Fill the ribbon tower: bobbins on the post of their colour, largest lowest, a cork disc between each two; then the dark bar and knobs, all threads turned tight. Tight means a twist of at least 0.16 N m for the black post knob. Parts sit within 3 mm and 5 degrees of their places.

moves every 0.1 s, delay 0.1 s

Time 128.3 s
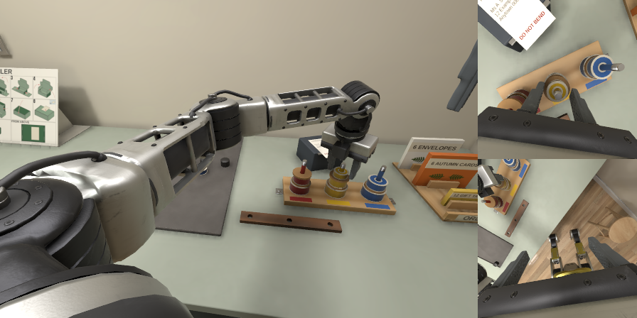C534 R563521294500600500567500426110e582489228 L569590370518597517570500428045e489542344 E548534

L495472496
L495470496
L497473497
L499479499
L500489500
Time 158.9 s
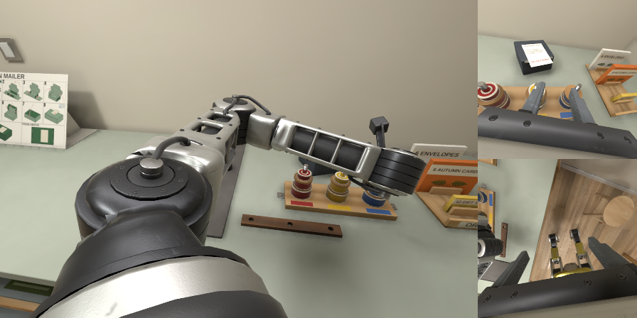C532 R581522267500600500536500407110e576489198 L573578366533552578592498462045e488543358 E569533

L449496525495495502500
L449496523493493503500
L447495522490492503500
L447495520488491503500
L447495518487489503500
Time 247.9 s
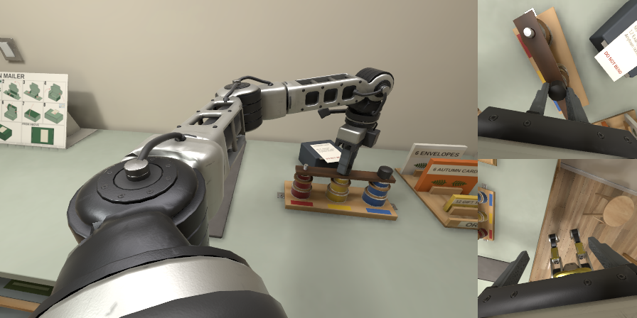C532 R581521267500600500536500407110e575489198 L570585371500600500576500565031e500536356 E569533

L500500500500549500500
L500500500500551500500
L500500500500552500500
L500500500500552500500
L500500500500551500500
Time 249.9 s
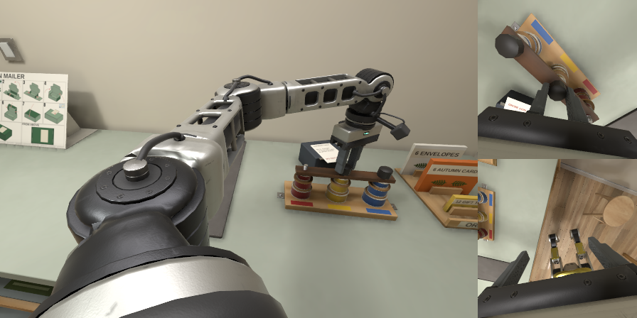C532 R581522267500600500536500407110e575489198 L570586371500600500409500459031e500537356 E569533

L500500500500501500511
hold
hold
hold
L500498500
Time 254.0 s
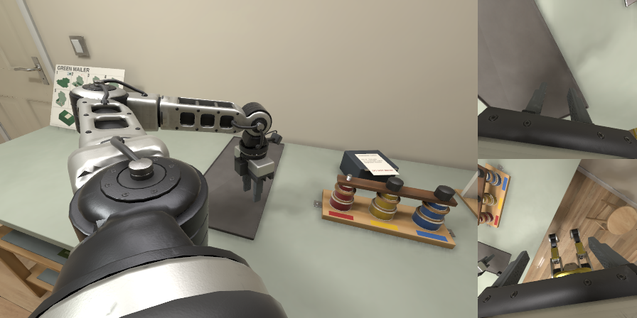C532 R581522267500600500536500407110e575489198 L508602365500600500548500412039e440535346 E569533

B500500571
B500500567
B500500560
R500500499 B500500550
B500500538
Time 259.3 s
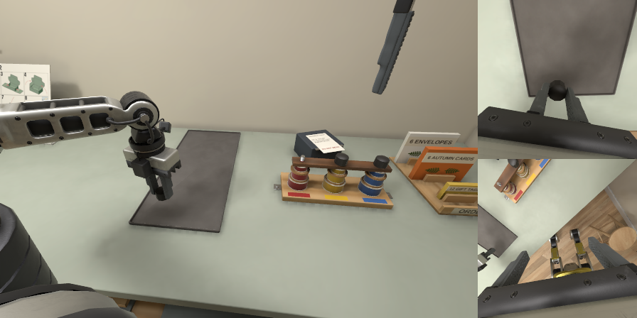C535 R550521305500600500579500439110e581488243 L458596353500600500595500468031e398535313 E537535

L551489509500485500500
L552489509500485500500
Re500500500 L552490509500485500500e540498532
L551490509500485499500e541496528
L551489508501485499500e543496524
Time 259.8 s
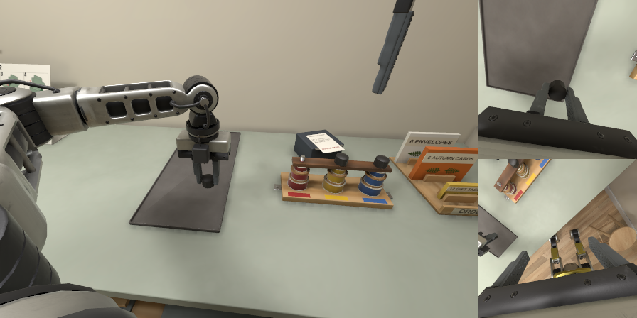C535 R550521305500600500579500439110e581488243 L486590358500600500600500495031e419536332 E537535

L551489507500486500500
L551489507500486500500
L551490506500486500500
L551490506501487499500
L551490506501487499500
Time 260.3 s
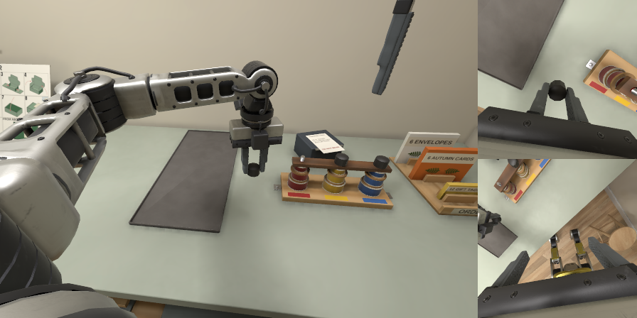C535 R550521305500600500579500439110e581488243 L514584361500600500598500522031e445534341 E537535

L552490506501487500500
L552490505500488500500
L551490504500489500500
L548491505501489500500
L543492504501490499500
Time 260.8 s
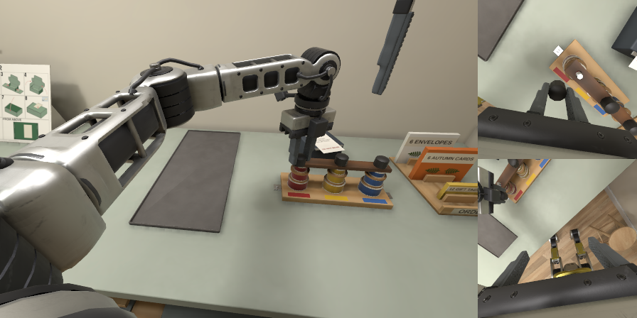C535 R550521305500600500579500439110e581488243 L542579363499600499590501544031e475531339 E537535

L526495503501494499500
hold
hold
L499501500
hold
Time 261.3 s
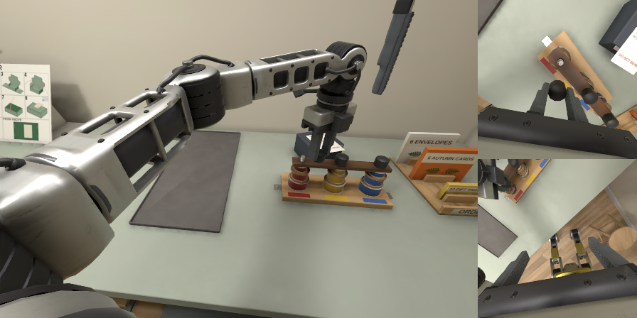C535 R550521305500600500579500439110e581488243 L549578364500600500587500548031e483530337 E537535

hold
L493502510
L486504520
L485505522
L488504518
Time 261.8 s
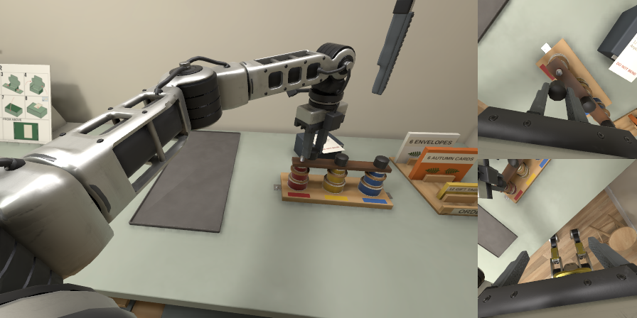C535 R550521305500600500579500439110e581488243 L545579371500600500587500548031e481531337 E537535

L493502510
hold
hold
hold
L500503500
L500507500
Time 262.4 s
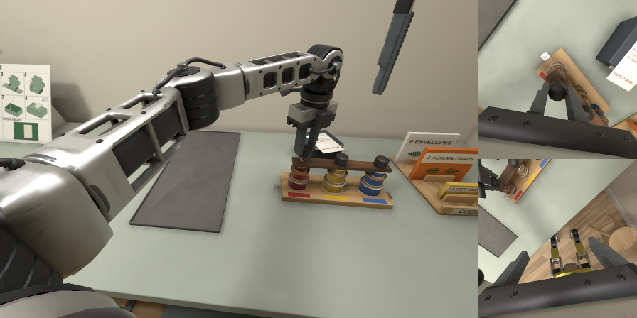C535 R550521305500600500579500439110e581488243 L543580373500600500588500548031e480531338 E537535

L500509500
L500508500
L500505500
hold
hold
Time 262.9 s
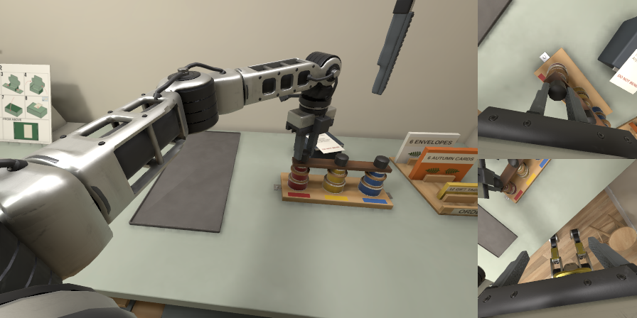C535 R550521305500600500579500439110e581488243 L543583373500600500588500548031e480533338 E537535

L500501499500523500500
L501501499500546500500
L501501500500554500500
L501501500500555500500
L501501500500556500500
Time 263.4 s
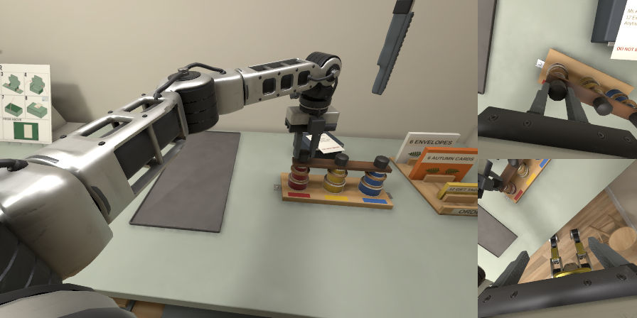C535 R550521305500600500579500439110e582488243 L543583373500600500599500487031e480533338 E537535

L501501499500556500500
L501501499500555500500
L501501499500555500500
L501501499500555500500
L501501499500555500500
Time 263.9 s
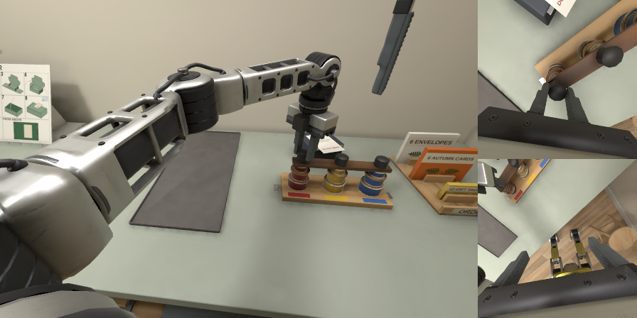C535 R550521305500600500579500439110e581488243 L543583373500600500539500408031e480533338 E537535

L501501499500556500500
L501501499500556500500
L501501499500555500500
L501501499500555500500
L501501499500555500500
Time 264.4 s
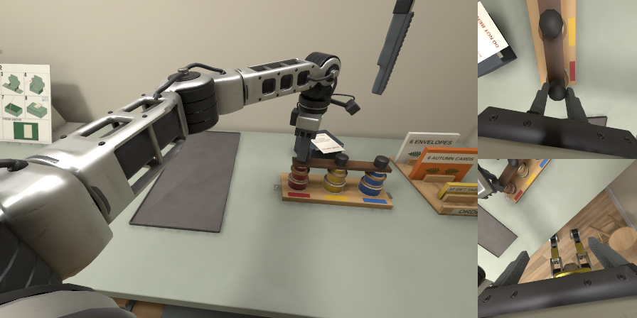C535 R550521305500600500579500439110e581488243 L543583373500600500441500419031e480533338 E537535

L501501499500555500500
L501501499500556500500
L501501499500556500500
L501501498500555500500
L501501498500555500500
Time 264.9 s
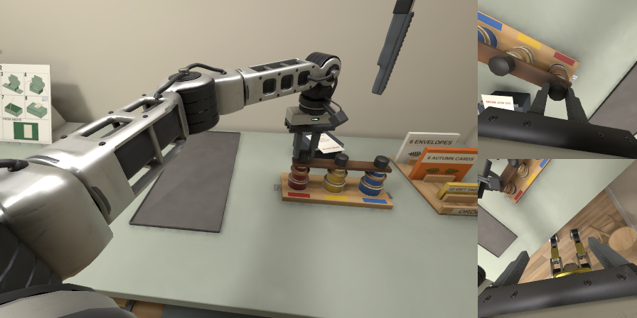C535 R550521305500600500579500439110e581488243 L543584373500600500401500510031e480533338 E537535

L501501498500556500500
L501501499500552500500
L501501499500532500500
L500501499500512500500
hold
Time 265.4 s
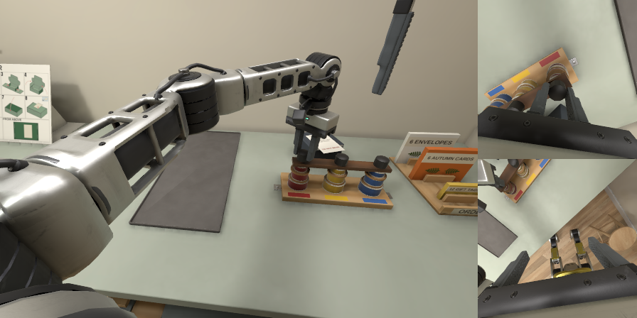C535 R550521305500600500579500439110e581488243 L543584373500600500438500578031e480533338 E537535

hold
L500501499500499500510
L500501499500495500509
L500500500500476500500
L500499500500456500500
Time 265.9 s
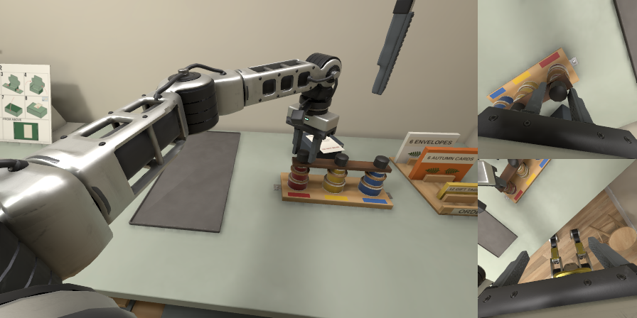C535 R550521305500600500579500439110e581488243 L543584373500600500433500574040e480533338 E537535

L500499500500447500500
L500500500500445500500
L500500500500444500500
L500500500500444500500
L500500500500445500500
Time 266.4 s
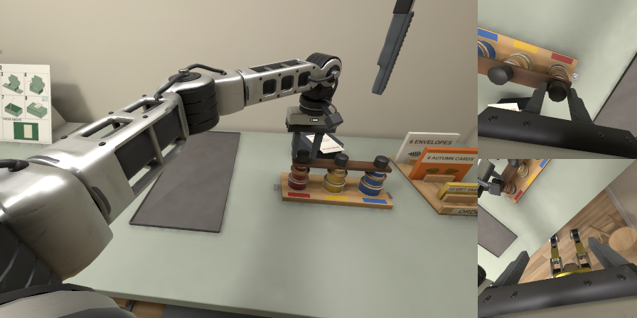C535 R550521305500600500579500439110e581488243 L543584373500600500401500483040e480533338 E537535

L500500500500445500500
L500500500500445500500
L500500500500444500500
L500500500500444500500
L500500500501445500500e498497500
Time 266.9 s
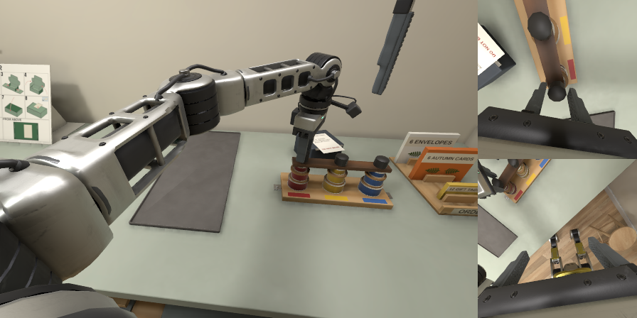C535 R550521305500600500579500439110e581488243 L543584373500600500465500406040e480533338 E537535

L500500500501445500500
L500499500500445500500
L500500500500445500500
L500500500500444500500
L500500500500444500500
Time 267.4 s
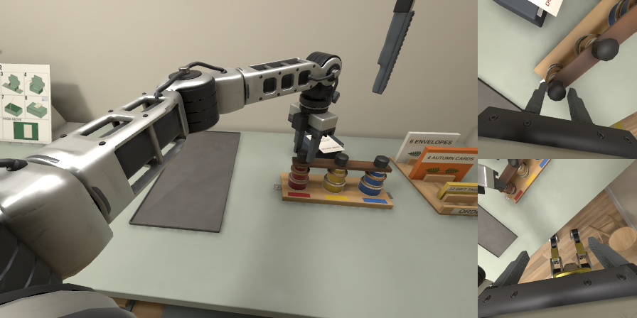C535 R550521305500600500579500439110e581488243 L543583373500600500563500422040e480533338 E537535

L500500500500445500500
L500500500500445500500
L500500500500445500500
L500500500500445500500
L500500500500444500500
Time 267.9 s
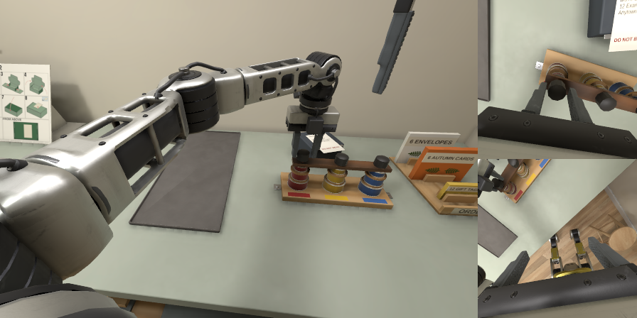C535 R550521305500600500579500439110e581488243 L543583373500600500599500515040e480533338 E537535

L500500500500444500500
L500500500500445500500
L500500501500445500500
L499500501500445500500
L500500500500445500500
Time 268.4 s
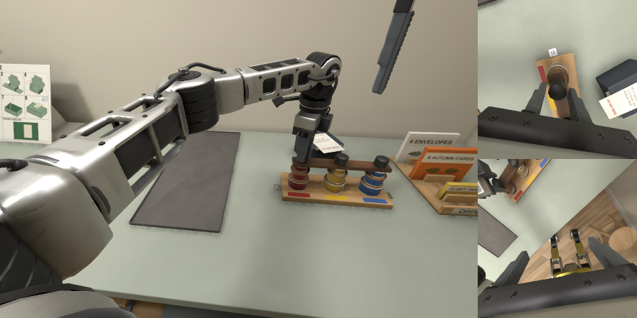C535 R550521305500600500579500439110e581488243 L543583373500600500536500593040e480533338 E537535

L500500500500448500483
L500500500500468500500
L500500500500493500500
L500500500500521500500
L500500500500544500500
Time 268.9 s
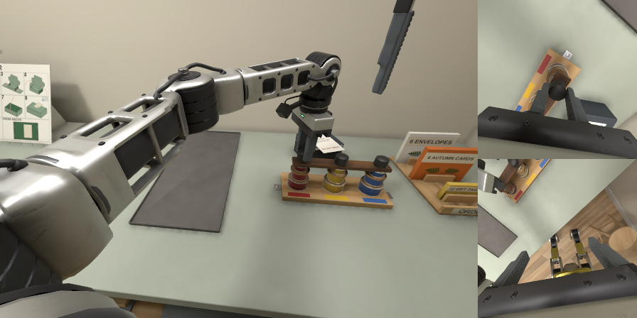C535 R550521305500600500579500439110e581488243 L543583373500600500484500599031e480533338 E537535

L500500500500554500500
L500500500500555500500
L500500500500555500500
L500500500500555500500
L500500500500556500500
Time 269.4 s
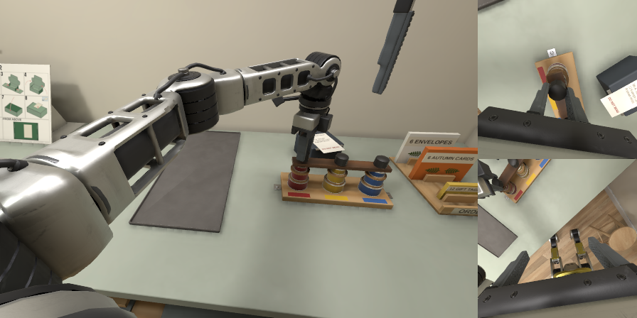C535 R550521305500600500579500439110e581488243 L543583373500600500574500567031e480533338 E537535

L500500500500556500500
L500500500500555500500
L500500500500555500500
L500500500500555500500
L501500500500556500500
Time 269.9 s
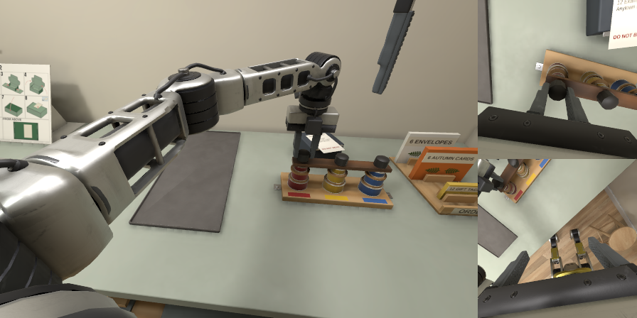C535 R550521305500600500579500439110e581488243 L543583373500600500595500470031e480533338 E537535

L501500500500556500500
L501500500500555500500
L501500500500555500500
L501500500500556500500
L501500500500556500500
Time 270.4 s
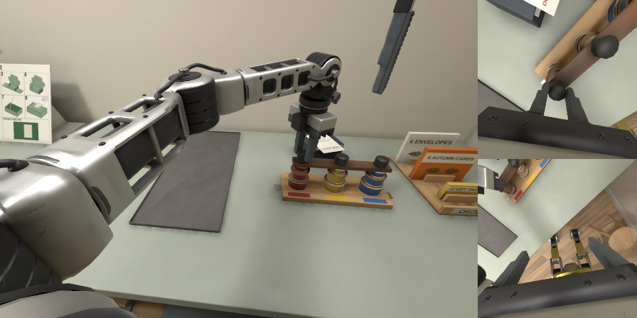C535 R550521305500600500579500439110e581488243 L543584373500600500522500402031e480533338 E537535

L501500500500555500500
L501500500500555500500
L501500499500556500500
L501500499500556500500
L501500499499555500500
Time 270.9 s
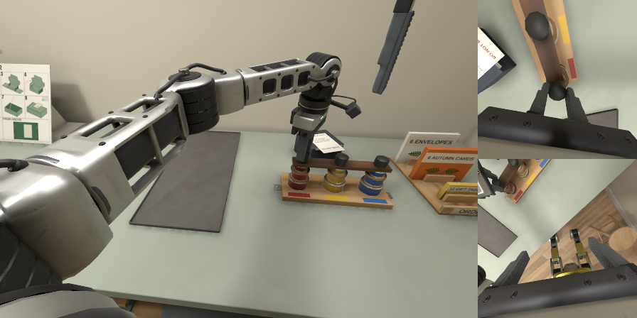C535 R550521305500600500579500439110e581488243 L543584373500600501427500432031e480533338 E537535

L501500499499555500500
L501500499500556500500
L501500499500556500500
L500500499499555500500
L500500499499555500500
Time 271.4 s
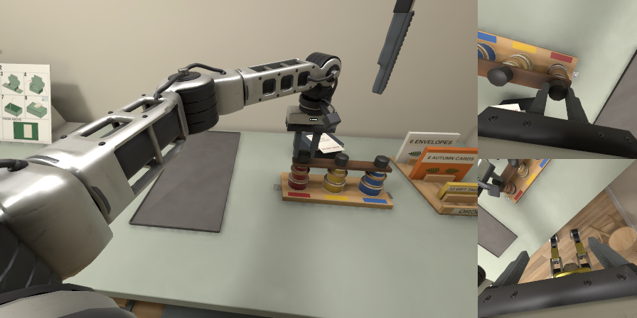C535 R550521305500600500579500439110e581488243 L543584373500600501404500529031e480533338 E537535

L500500499500552500500
L500500499500533500500
hold
hold
hold
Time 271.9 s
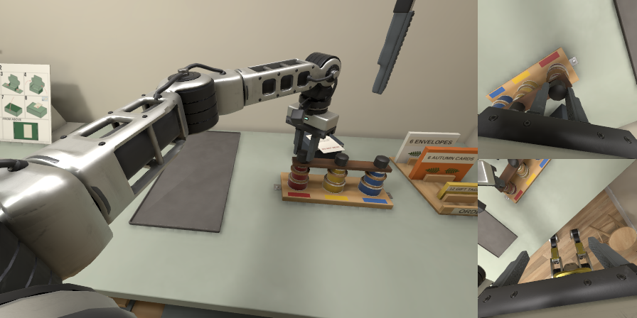C535 R550521305500600500579500439110e581488243 L543584373500600500438500578031e480533338 E537535

L500500499500500500510
L500500499500496500509
L499500500500476500500
L499500501499455500500
L500500501499446500500
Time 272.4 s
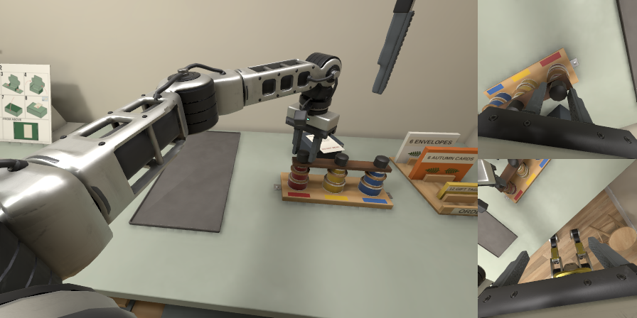C535 R550521305500600500579500439110e581488243 L543584373500600500421500561040e480533338 E537535

L501500500500445500500
L500500500500445500500
L500500500500445500500
L500500500500445500500
L500500500500445500500
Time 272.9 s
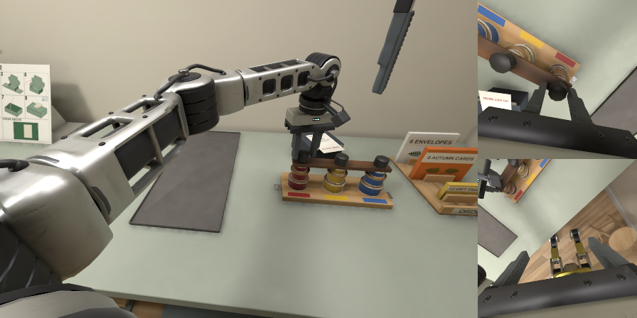C535 R550521305500600500579500439110e581488243 L543584373500600500407500463040e480533338 E537535

L500500500500445500500
L500500500500445500500e500496500
L500500500500445500500
L500499500500445500500
L500500500500444500500
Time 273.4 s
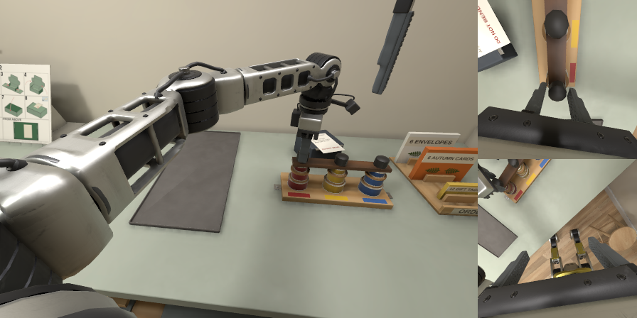C535 R550521305500600500579500439110e581488243 L543584373500600500485500401040e480532338 E537535

L500500500500444500500
L500500500500445500500
L500500500500445500500
L500500500500445500500
L500501500500445500500
